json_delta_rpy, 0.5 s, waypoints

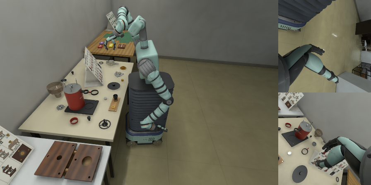R 342 31 1168, 0 0 -100, 100 0 0, 41, tips 13 12 105, 18 66 105, 4 66 105. L -130 397 584, -89 45 6, 31 50 81, 81, tips 13 10 103, 18 -89 104, 3 -90 105. Base. Camera 224 1189 1633, -9 -78 -62, -100 8 5

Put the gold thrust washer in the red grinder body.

{"right": {"position": {"x": -0.4, "y": 1.6, "z": 0.1}, "thumb": {"thumb_x": 0.1, "thumb_y": -0.5, "thumb_z": 0.1}, "index": {"index_x": 0.0, "index_y": 0.2, "index_z": 0.0}, "middle": {"middle_x": 0.0, "middle_y": 0.2, "middle_z": 0.0}}, "left": {"position": {"x": -0.2, "y": 0.7, "z": -0.7}}, "base": {"forward": -12.9, "left": 89.5, "turn_left": 15.0}}
